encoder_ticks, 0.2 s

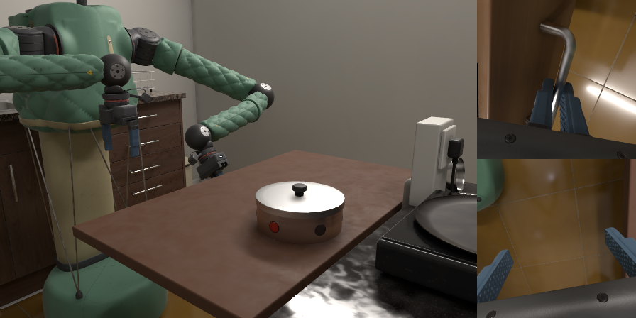R joints 79 58 -86 129 82 -90 -21, 587 -223 892, 0 0 -100, 100 3 0, 110. L joints 59 42 -92 121 23 -79 -3, 668 97 695, 57 0 -82, -82 0 -57, 10. Torso joints 620. Base. Camera 1535 -809 1146, -64 72 -26, 75 66 -2
2952,2708,1068,3519,2982,1027,1810,110,2724,2529,1002,3424,2315,1149,2013,10,620,0,0,2048

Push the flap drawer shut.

2952,2708,1068,3519,2982,1027,1810,110,2727,2527,1002,3417,2313,1159,2003,7,620,0,0,2048
